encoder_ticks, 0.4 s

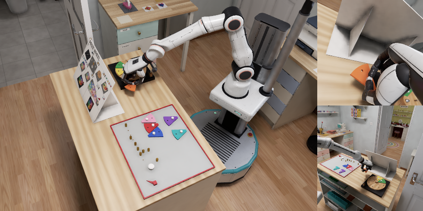R joints 47 18 105 -6 21 -3, 521 -465 80, 3 -2 -100, 67 -74 3, 1, tips 24 49 154, 26 78 156, 9 64 89, -15 61 79, -31 59 72. Torso joints 464. Base. Camera 1360 394 1267, -52 -40 -75, -65 75 5
2583,2253,3243,1978,2287,2009,1,24,49,154,26,78,156,9,64,89,-15,61,79,-31,59,72,464,0,0,2048

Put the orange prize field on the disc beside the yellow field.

2709,2319,3148,2253,2356,1570,0,26,59,150,27,70,152,9,64,89,-15,61,79,-30,59,72,464,0,0,2048
